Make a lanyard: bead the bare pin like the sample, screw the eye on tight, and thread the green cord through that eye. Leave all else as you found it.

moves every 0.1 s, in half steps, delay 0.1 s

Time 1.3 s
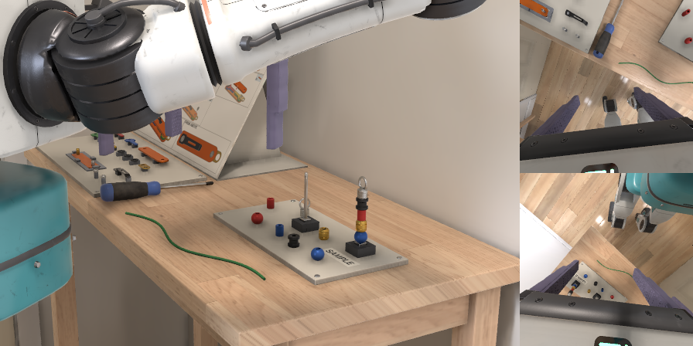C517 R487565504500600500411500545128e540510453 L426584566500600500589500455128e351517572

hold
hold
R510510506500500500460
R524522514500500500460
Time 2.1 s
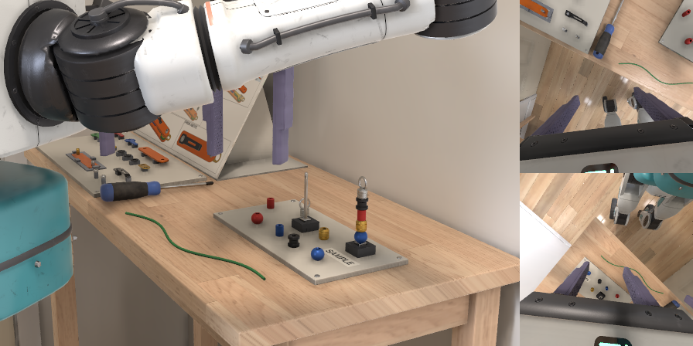C517 R496573510500600499411500545069e541515452 L427584566500600500589500455128e352517572

R530526518502500498476
R520516512
R508508506
hold
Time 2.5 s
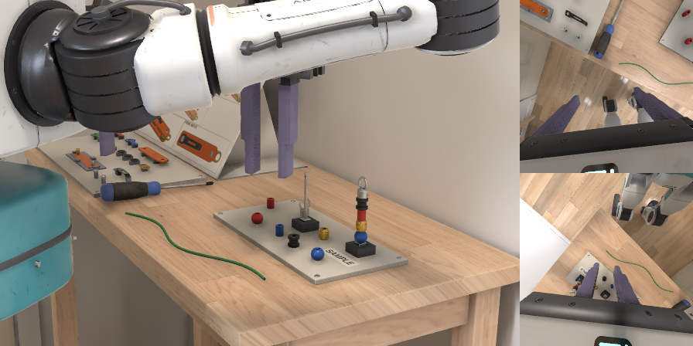C517 R502579514500600500411500545035e542519451 L427584566500600500589500455128e352517572

R500500500
hold
R502502500
R512518506
R524540512
R538562518e504518494
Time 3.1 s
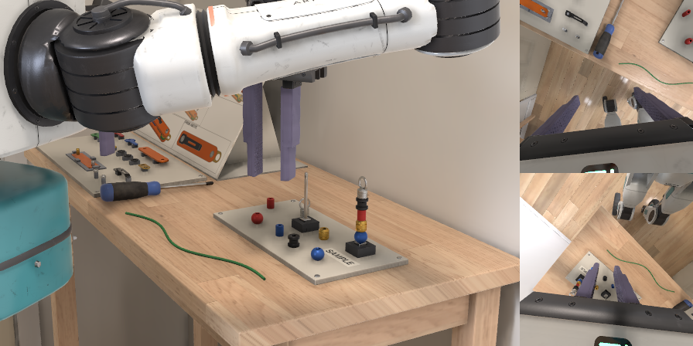C517 R503581515500600500411500545035e542520451 L427584566500600500589500455128e352517572

R548578522
R550580524500500500500
R546576522
R536558516
